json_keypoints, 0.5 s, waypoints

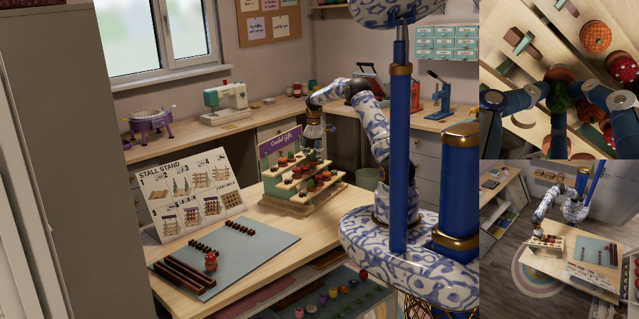R 617 -151 981, 8 1 -100, -49 87 -3, 22, tips 0 -19 146, 16 9 146, -17 9 146. Base. Camera -786 1147 1661, 79 -51 -33, -57 -82 -10
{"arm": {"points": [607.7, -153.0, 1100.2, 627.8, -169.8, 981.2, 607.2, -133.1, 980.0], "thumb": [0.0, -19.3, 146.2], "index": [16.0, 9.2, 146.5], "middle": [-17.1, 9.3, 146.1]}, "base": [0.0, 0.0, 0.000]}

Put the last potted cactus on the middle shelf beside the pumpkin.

{"arm": {"points": [608.1, -155.1, 1081.5, 625.2, -162.9, 962.2, 612.0, -139.3, 961.9], "thumb": [0.0, -13.7, 144.2], "index": [9.5, 5.0, 143.4], "middle": [-10.9, 5.2, 143.1]}}
